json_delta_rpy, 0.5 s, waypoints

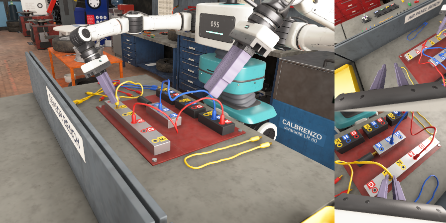R 543 -102 957, -31 32 -90, 72 69 0, 14. L 482 384 1133, 51 -23 -83, -41 -91 0, 30. Base. Camera 896 838 1342, -49 -77 -41, -85 53 1

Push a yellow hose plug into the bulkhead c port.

{"right": {"position": {"x": -2.2, "y": -1.1, "z": -29.2}, "rotation": {"roll": -0.9, "pitch": 0.0, "yaw": 0.0}, "grip": 0.00}, "left": {"position": {"x": -0.1, "y": 0.0, "z": 0.1}}, "base": {"forward": -0.1, "left": 0.0, "turn_left": 0.0}}
